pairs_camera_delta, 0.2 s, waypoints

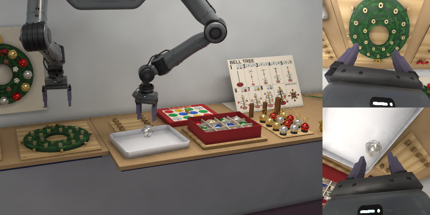R -68 45 2125, 0 95 32, -94 -11 32, 62. L -463 -17 2052, -1 95 32, -98 5 -17, 94. Base. Camera 818, 0 -95 -32

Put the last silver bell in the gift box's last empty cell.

R: position x=+2 y=+0 z=+1 rotation rx=+0.0 ry=-0.1 rz=+0.1 | L: position x=+1 y=+0 z=+1 rotation rx=+0.0 ry=+0.0 rz=-0.1 | base forward=+0 left=+0 turn_left=+0.0
